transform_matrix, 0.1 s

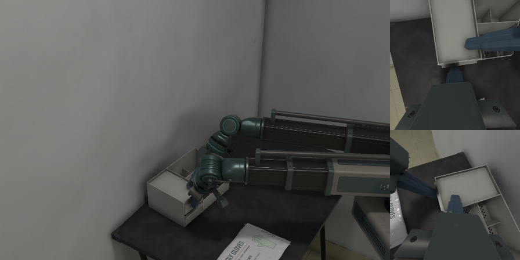R 372 753 113, -18 59 -79, 96 30 1, 0. L 308 752 86, 42 11 -90, 57 -80 17, 0. Camera -949 1006 1244, 81 -16 -56, -20 -98 -1
right matrix: -0.236 0.955 -0.177 0.372 0.753 0.295 0.588 0.753 0.614 0.006 -0.790 0.113; gripper: 0.000
left matrix: 0.703 0.574 0.419 0.308 0.590 -0.800 0.106 0.752 0.396 0.173 -0.902 0.086; gripper: 0.000

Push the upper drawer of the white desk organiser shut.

right matrix: -0.243 0.953 -0.182 0.371 0.759 0.304 0.575 0.752 0.603 0.002 -0.797 0.111
left matrix: 0.701 0.574 0.424 0.311 0.590 -0.800 0.109 0.754 0.402 0.173 -0.899 0.086
